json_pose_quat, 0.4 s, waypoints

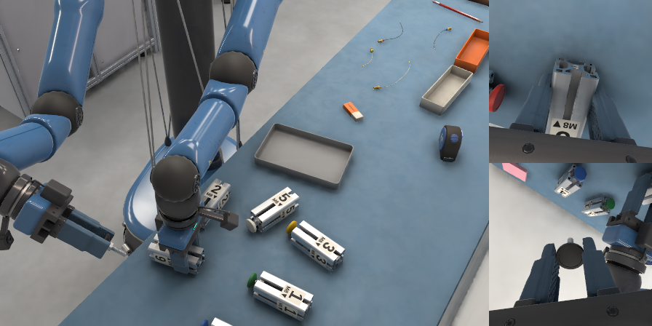R 751 -189 198, 36 78 -50, -85 6 -52, 28. L 683 -65 25, 0 0 -100, 87 -50 0, 40. Camera 1245 -43 870, -68 11 -73, 16 99 0
{"right": {"position": [0.751, -0.189, 0.198], "rotation": [0.484, -0.673, 0.546, 0.122], "gripper": 0.028}, "left": {"position": [0.683, -0.065, 0.025], "rotation": [0.000, -0.865, -0.502, 0.000], "gripper": 0.040}}

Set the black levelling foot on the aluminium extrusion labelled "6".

{"right": {"gripper": 0.000}, "left": {"position": [0.683, -0.064, 0.079], "rotation": [0.002, -0.863, -0.506, 0.001], "gripper": 0.030}}
